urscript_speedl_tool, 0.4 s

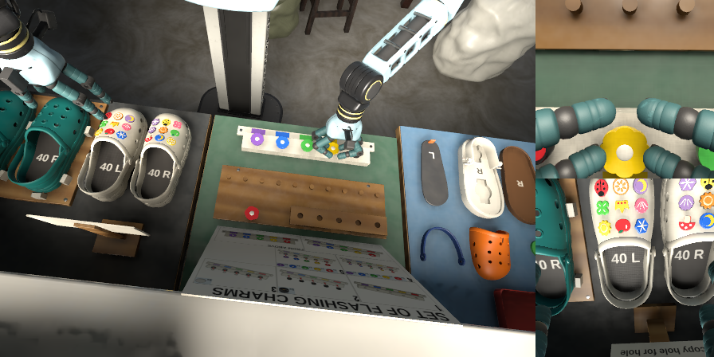R -353 470 328, 0 100 0, 99 0 -15, 112, tips 19 -66 131, 19 66 131, -19 66 131, -19 -66 131. L 221 673 324, -3 94 -33, -99 0 11, 11, tips 19 14 106, 19 -13 106, -19 -20 109, -19 20 109. Base. Camera 710, 6 93 35, 100 -6 0

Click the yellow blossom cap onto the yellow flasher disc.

speedl(in_tool([0.000, -0.001, 0.000, 0.00, 0.00, 0.00]), a=5) # right
rq_move(0) # right
set_thumb([0.000, 0.000, 0.000]) # right
set_index([0.000, 0.000, 0.000]) # right
set_middle([0.000, 0.000, 0.000]) # right
set_ring([0.000, 0.000, 0.000]) # right
speedl(in_tool([-0.002, 0.001, 0.004, 0.00, 0.00, 0.00]), a=5) # left
rq_move(231) # left
set_thumb([0.000, 0.000, 0.000]) # left
set_index([0.000, 0.000, 0.000]) # left
set_middle([0.000, 0.000, 0.000]) # left
set_ring([0.000, 0.000, 0.000]) # left
set_base([0.000, 0.000, 0.000])
